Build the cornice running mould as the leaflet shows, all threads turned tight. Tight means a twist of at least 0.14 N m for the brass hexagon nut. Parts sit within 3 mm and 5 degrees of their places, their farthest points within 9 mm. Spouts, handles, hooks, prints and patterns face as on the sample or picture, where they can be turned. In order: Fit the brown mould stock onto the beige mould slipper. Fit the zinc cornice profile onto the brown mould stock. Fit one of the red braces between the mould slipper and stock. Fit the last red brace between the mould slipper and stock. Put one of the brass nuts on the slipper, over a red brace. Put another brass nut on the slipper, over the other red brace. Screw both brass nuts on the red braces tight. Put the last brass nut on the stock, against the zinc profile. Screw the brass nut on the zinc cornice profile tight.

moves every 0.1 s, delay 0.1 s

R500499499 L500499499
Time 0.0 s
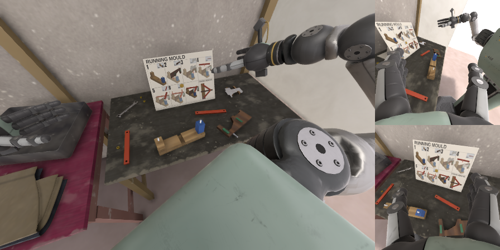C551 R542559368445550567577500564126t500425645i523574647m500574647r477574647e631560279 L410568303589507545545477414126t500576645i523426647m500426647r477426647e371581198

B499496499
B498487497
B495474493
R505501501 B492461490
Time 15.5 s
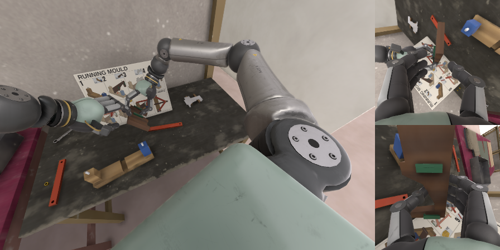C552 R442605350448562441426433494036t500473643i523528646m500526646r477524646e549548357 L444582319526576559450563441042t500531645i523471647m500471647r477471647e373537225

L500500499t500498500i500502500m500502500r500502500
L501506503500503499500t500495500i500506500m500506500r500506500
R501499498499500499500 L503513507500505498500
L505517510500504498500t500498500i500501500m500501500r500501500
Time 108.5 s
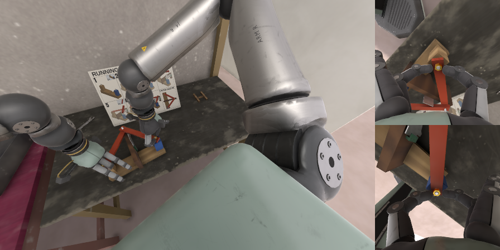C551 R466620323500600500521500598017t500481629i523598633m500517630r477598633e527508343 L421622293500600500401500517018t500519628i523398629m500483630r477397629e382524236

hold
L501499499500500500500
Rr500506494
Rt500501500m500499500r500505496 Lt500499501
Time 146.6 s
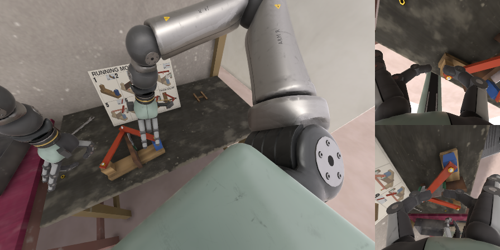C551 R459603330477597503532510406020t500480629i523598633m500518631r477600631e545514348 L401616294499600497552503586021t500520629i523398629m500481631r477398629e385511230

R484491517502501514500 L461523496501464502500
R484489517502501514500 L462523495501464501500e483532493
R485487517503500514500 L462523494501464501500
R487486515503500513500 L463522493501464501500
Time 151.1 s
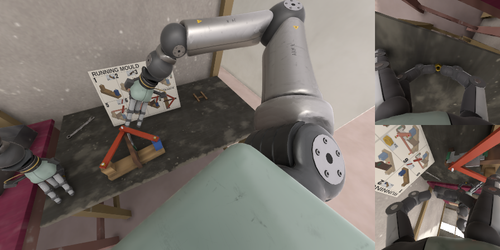C551 R443590347434575511519531407026t500477629i523598633m500521631r477602629e564526351 L365648289500600499439501580008t500515628i523403634m500489630r477403634e372540224

R495499495497501501500t500490501 L500490499t500495498i500507505m500508496r500508505
R495499495497501501500 L500486499r500507504
R496499495496501500500t500496500 L501483499502498500500r500507504
R496500495496502500500m500501500 L503482501503492500500i500504502r500507504
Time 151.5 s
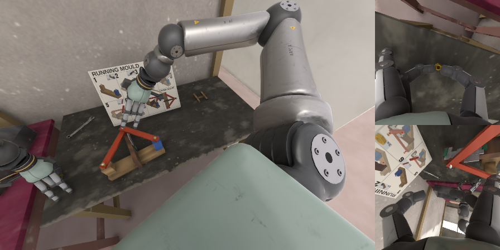C551 R441590345434574508517526405045t500468629i523598633m500531631r477602629e563526351 L365643289500600500439500579007t500515629i523410639m500490630r477412640e372538222

R497500496497501501500 L504483502505486501500i500504502r500507504e499493492
R498499497498500501500 L507482506507480501500
L510481510508475500500i500505502r500504502
R501499499 L511479513510471498500
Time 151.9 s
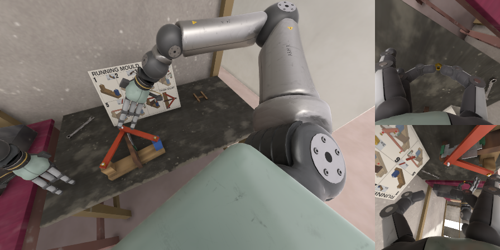C551 R439590344433574506516522404047t500466629i523598633m500531631r477602629e561526352 L367636291498600508422494562007t500515629i523415642m500490630r477419644e371535217

L512478516511468498500i500505502
L512478517512467497500i500505502
L512478517513466496500
L512477517513466495500e499499493
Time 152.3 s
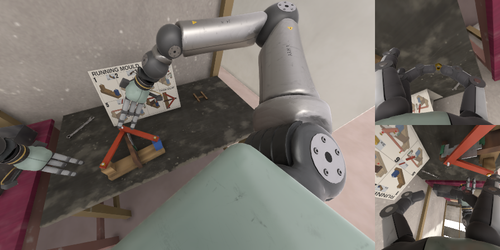C551 R440590344433574506516522404047t500466629i523598633m500531631r477602629e561526352 L371626298494597523402490518007t500515629i523421644m500490630r477421645e370535211

L510477516513467494500e500498497
L509476516514467493500e499500495
L508476516515468493500e499501496
L506476515516469492500e499502496
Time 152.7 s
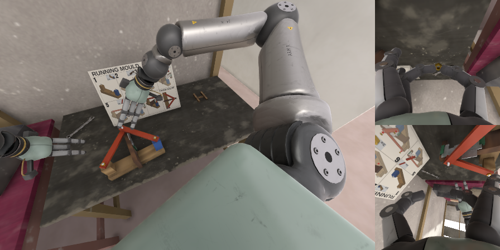C551 R440590344433574506516522404047t500466629i523598633m500531631r477602629e561526352 L376615307486591539407502462007t500515629i523422645m500490630r477421645e369535208

L505475514516469491500e499501496
L503475513517470490500e500500498
L502476512517472490500
L501479510516475490500
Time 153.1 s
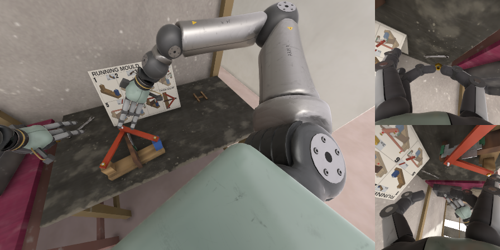C551 R440590344433574506516522404047t500466629i523598633m500531631r477602629e561526352 L377606313479583551430524432007t500515629i523422645m500490630r477421645e369535206

L500484507514479491500
L500489504511484493500
L500492502509489495500
L501495500505494498500
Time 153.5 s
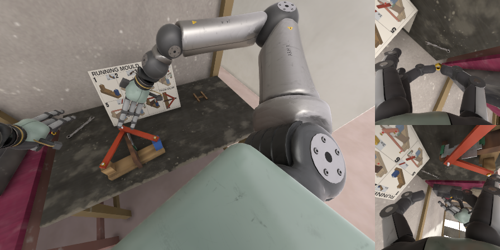C551 R440590344433574506516522404047t500466629i523598633m500531631r477602629e561526352 L376599316472575560457546422007t500515629i523422645m500490630r477421645e369537204

L501498499
hold
hold
B499499500
B494492500
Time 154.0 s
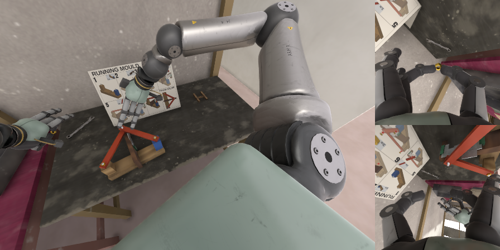C551 R440590344433574506516522404047t500466629i523598633m500531631r477602629e561526352 L376599316471574560459547422007t500515629i523422645m500490630r477421645e369537204

B487480500
B479467500
B473458500
B468452500
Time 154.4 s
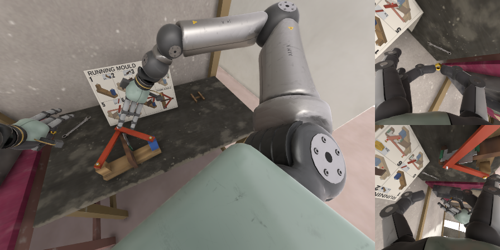C551 R441590344434575506516522404047t500466629i523598633m500531631r477602629e564526352 L377599316472574561459548422007t500515629i523422645m500490630r477421645e371536205

B466450500
B468452500
B472457500
B477466500
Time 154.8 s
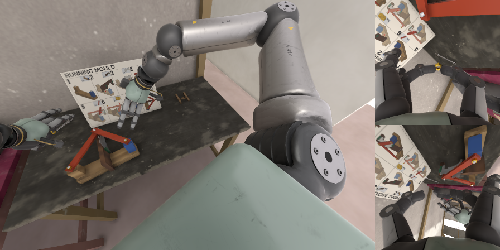C551 R439590344433574506516522404047t500466629i523598633m500531631r477602629e563526352 L376598316471574560459547422007t500515629i523422645m500490630r477421645e370537205

B484476500
B492488500
hold
hold
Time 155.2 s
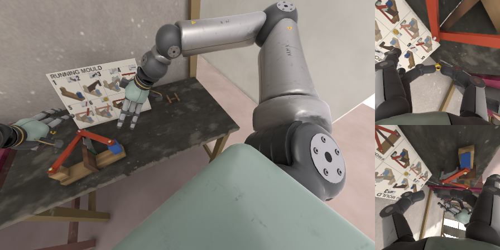C551 R439590344433574506516522404047t500466629i523598633m500531631r477602629e559526352 L375598316471574560459547422007t500515629i523422645m500490630r477421645e367537204

hold
hold
hold
L503498499500500500500
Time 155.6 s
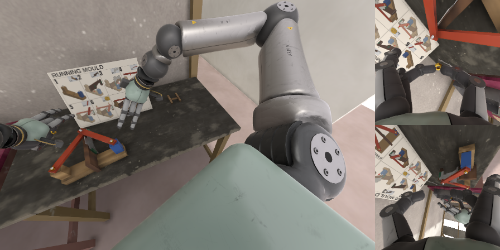C551 R440590344433574506516522404047t500466629i523598633m500531631r477602629e562526352 L377599316471574560459547422007t500515629i523422645m500490630r477421645e369537205

hold
hold
hold
R500505497499498500500 L501497499498496497500
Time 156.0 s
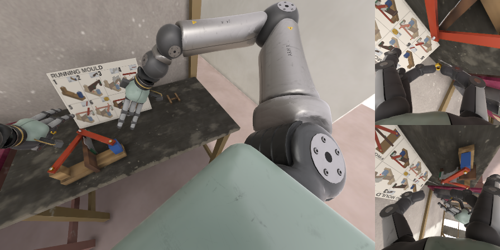C551 R440590344433574506516522404047t500466629i523598633m500531631r477602629e561526352 L376599316472575560459547422007t500515629i523422645m500490630r477421645e369537204

R500510494498496500500 L501495499495492493500
R500515493497495500500 L501494501493488490500
R499518491497494500500 L500494502492484488500
R497521489497494500500 L500495503490480486500e512481533
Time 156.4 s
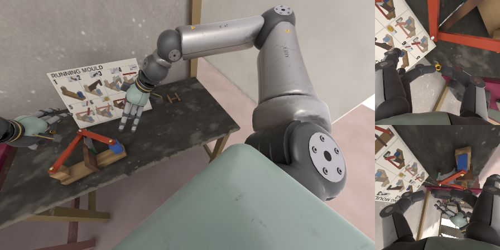C551 R439595342433574500522519404047t500466629i523598633m500531631r477602629e560530353 L376598316473582550476545414007t500515629i523422645m500490630r477421645e371533213

R494523487497493500500 L501495505490477484500e518472537
R493525484496492500500 L501495508490475484500e524467539
R491527482495492500500 L500497510490473485500e528470542
R489526481495492500500 L500501513490471486500e532477546
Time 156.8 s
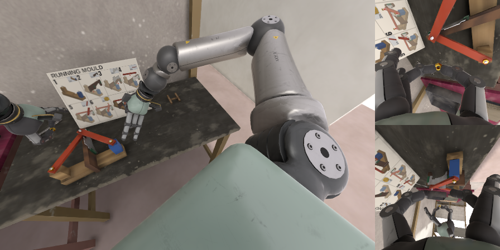C551 R436606336434574488532514406047t500466629i523598633m500531631r477602629e556536355 L376596319480594528517532407007t500515629i523422645m500490630r477421645e380520229

R487524481495491500500 L501504515491470486500e534485548
R487520481495491500500 L500509518492469487500e535498551
R487516483495492500500 L500515519492470488500e536511553
R487513486495493500500 L501523519493474490500e534525550
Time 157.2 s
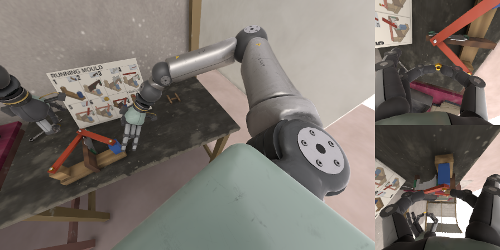C552 R431615328436573476543507410047t500466629i523598633m500531631r477602629e549540356 L376599325489599510557514419007t500515629i523422645m500490630r477421645e391516244

R489512488496494500500 L501527517495479493500
R491511490496495500500 L501529510498488496500
R493510492497496500500 L501525504500495498500
R496505495498497500500 L500514499
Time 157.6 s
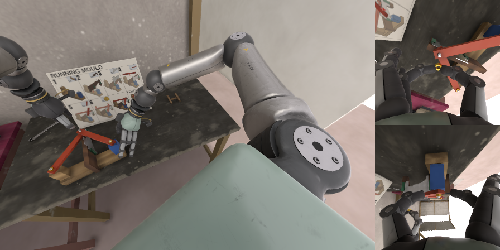C552 R426622323440571464551500414047t500466629i523598633m500531631r477602629e541544356 L377612332500600500580500440007t500515629i523422645m500490630r477421645e402529261

R499501497 L500505498
hold
hold
hold
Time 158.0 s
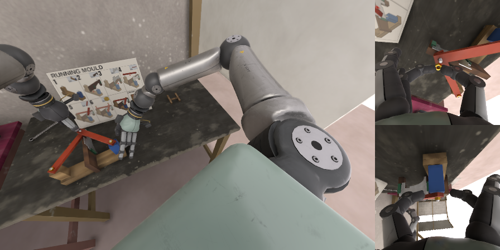C552 R425623322440571462553500415047t500466629i523598633m500531631r477602629e540545356 L377614332500600500581500441007t500515629i523422645m500490630r477421645e402530262

L501500499
L502502499
L504503498
L504502498
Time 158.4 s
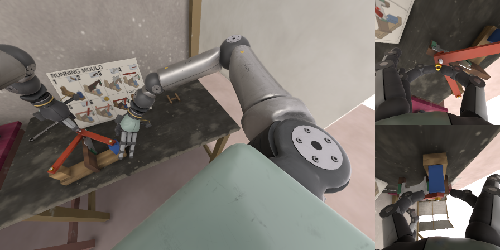C552 R425623322440571462553500415047t500466629i523598633m500531631r477602629e540545356 L377615333500600500580500441007t500515629i523422645m500490630r477421645e402531262

L503502498
L503503498
L502504497
L500504496
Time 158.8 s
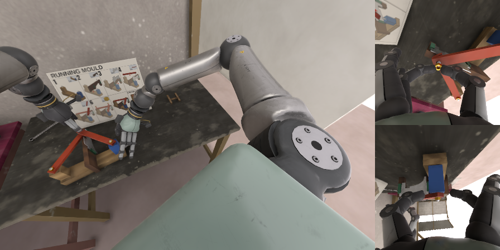C552 R425623322440571462553500415047t500466629i523598633m500531631r477602629e540545356 L378616333500600500580500441007t500515629i523422645m500490630r477421645e401531262

L500503496t500494497m500507497r500501500
L500503497
L500504498
L501504498
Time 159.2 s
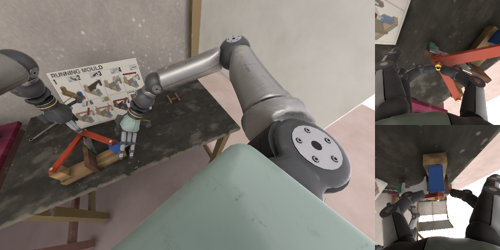C552 R425623322440571462553500415047t500466629i523598633m500531631r477602629e540545356 L378618332500600500580500441007t500514629i523422645m500490631r477422645e401532261

hold
hold
hold
hold
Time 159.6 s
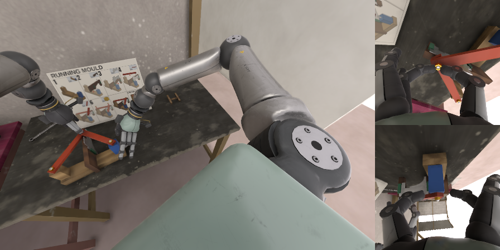C552 R425623322440571462553500415047t500466629i523598633m500531631r477602629e540545356 L378619332500600500580500441007t500514629i523422645m500490631r477422645e400532261

L500501499500510500500
L501501499500522500500
L501501499500535501500
L501501499500546501500
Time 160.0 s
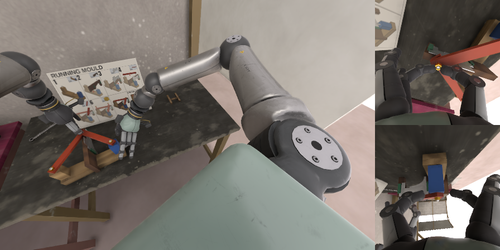C551 R425623322440571462553500415047t500466629i523598633m500531631r477602629e540545357 L378619333500600500571500429007t500514629i523422645m500490631r477422645e401532261

L501501499500552500500
L501501499500553500500e504499503
L501501499500554500500e503504504
L501501499500553500500e502505503
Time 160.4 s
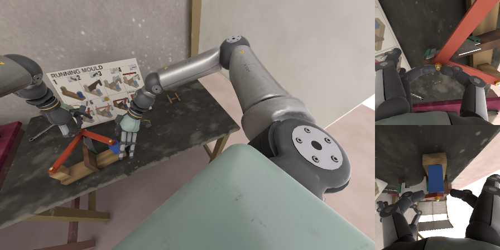C551 R425623322440571462553500415047t500466629i523598633m500531631r477602629e540545357 L378619333500600500507500400007t500514629i523422645m500490631r477422645e401528261

L501501499500553500500e502504503
L501501498500553501500e502503503
L501501498500553501500e502503503
L501501498500550500500
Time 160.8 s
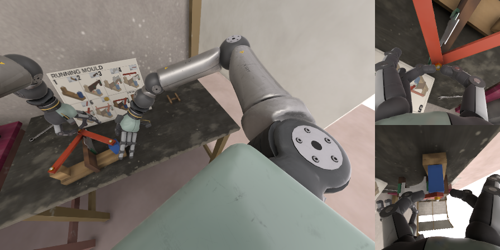C551 R425623322440571462553500415047t500466629i523598633m500531631r477602629e540545357 L379619333500600500427500431007t500514629i523422645m500490631r477422645e401528261

L501501498500531500500
L501501499500512500500
hold
hold
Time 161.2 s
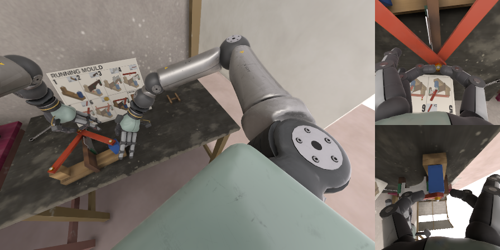C551 R425623322440571462553500415047t500466629i523598633m500531631r477602629e540545357 L379619332500600500407500463007t500514629i523422645m500490631r477422645e401527261

L500499499
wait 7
R500500499 Lt500495497m500507496
R497504498501501500500 L501500499500497500500t500498498m500504498
R494508497 L501501499500494500500t500501500m500501500
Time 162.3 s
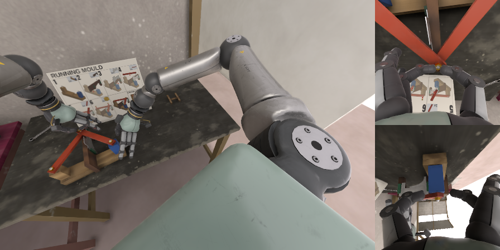C552 R425623322440571462553500415047t500466629i523598633m500531631r477602629e540545356 L379619332500600500407500463007t500514629i523422645m500490631r477422645e402527260

R493510496501501500500 L501501498500489500500m500499500
R492510495501501500500 L500501498500483500500t500501500
R492510494 L500501498500468500500t500501500m500498500
R492509494 L500501498500453500500t500502500i500498499m500497500r500498499
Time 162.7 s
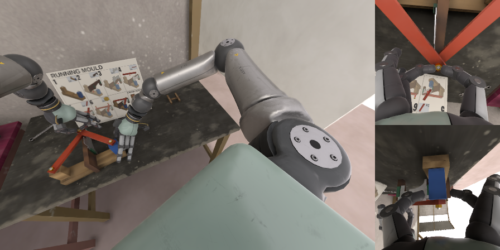C552 R422628321440571464552501414047t500466629i523598633m500531631r477602629e536548356 L379619333500600500422500437009t500516629i523422645m500489631r477422645e401530261

R493508494 L500501498500446499500t500505500m500494500
R494506495 L500500498500445499500t500505500m500494500e502510504
R497504497 L501500497500445500500m500497500e503505504
R499501498 L501499498500445500500t500501500i500491496m500499500r500491495e503503503
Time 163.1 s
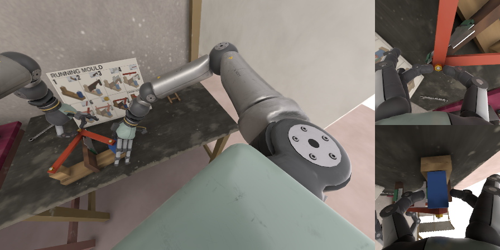C552 R419631319440571464552501414047t500466629i523598633m500531631r477602629e533550356 L379619332500600500482500402018t500519629i523421644m500484631r477421644e401533261

L501499498500444500500t500499500i500485491r500486492e503504503
L500499498500444500500t500498500i500486492r500486492e503504503
L500499498500445500500i500487491r500488492e502502501
L501499498501449500500i500491494r500490492
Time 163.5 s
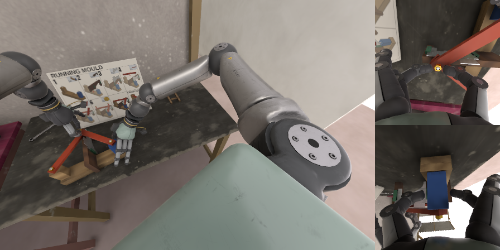C552 R419631319440571464552501414047t500466629i523598633m500531631r477602629e532550356 L378619332500600500569500427018t500519629i523406636m500483631r477406636e401533262

L501499498500468500500i500492494r500492493
Lr500494495
R501499499
L501499497501500500500i500499499
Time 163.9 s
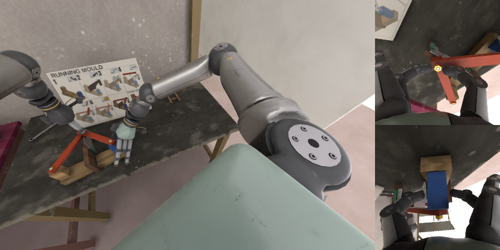C552 R419631319440571464552501414047t500466629i523598633m500531631r477602629e532550356 L379619333500600500586500449018t500519629i523398630m500483631r477398629e401535262

hold
hold
Li500499499
Li500498498
hold
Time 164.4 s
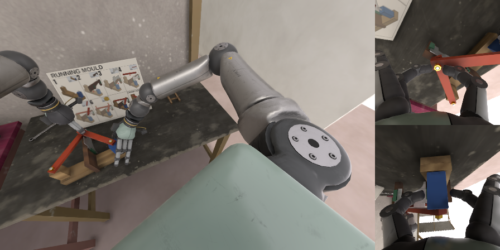C552 R419631319440571464552501414047t500466629i523598633m500531631r477602629e532550356 L379619332500600500586500450018t500519629i523399631m500483631r477398629e400534261

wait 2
L500500497500503500500t500497500i500498498m500504500
L500500497500507500500t500495500m500505500
L500500498500511500500m500505500
L500499498500517500500t500501500i500498498m500501500
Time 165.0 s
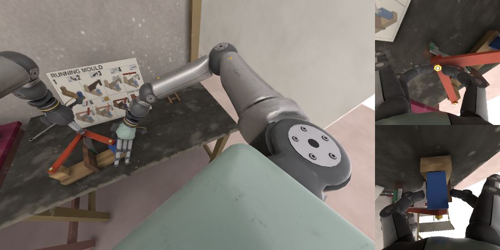C552 R419631319440571464552501414047t500466629i523598633m500531631r477602629e532550356 L378619332500600500583500444012t500516629i523399631m500486631r477398629e400534261

L501499498500532500500t500494496i500500499m500512493r500503502
L501500498500546501500t500485490i500502502m500524482r500505504e506489502
L502500499500554501500t500486491i500504503m500521485r500506505
L502499498500556500500t500485491i500504503m500523484r500505504e505496503
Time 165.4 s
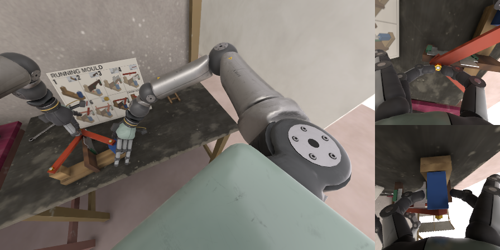C552 R419631319440571464552501414047t500466629i523598633m500531631r477602629e532550356 L378619332500600500551500414009t500515628i523402633m500489630r477400631e401531261

L502500498500555500500t500485491i500504503m500524483r500506504
L501500498500555500500t500484490i500506505m500525482r500507505e502502502
L501500497500555500500t500486491i500507505m500523484r500507504e502505504
L501501498500555500500t500488493m500520487r500506504e502506504
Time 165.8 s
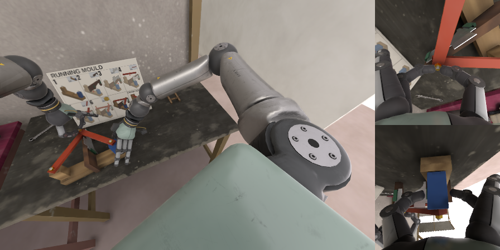C552 R419631319440571464552501414047t500466629i523598633m500531631r477602629e532550356 L378619332500600500462500407007t500513628i523407637m500488630r477408637e401529260

L501501497500556501500t500491495i500503502m500517490r500506504e502503503
L501501497500552501500t500493496m500514492r500505503
L501501497500533500500t500494497m500511494r500506503e503503504
Lt500495498m500510495r500506503
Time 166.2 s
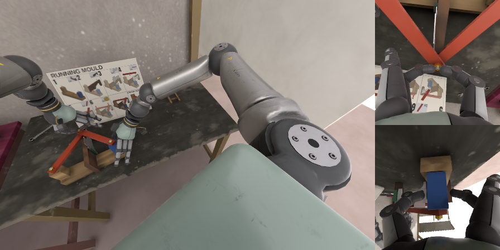C552 R419631319440571464552501414047t500466629i523598633m500531631r477602629e532550356 L379619332500600500411500454007t500513628i523414642m500489630r477414640e401528260

Lt500496498m500509495
Lm500508496r500503502
Lr500503502
L500499498500500500500r500503502
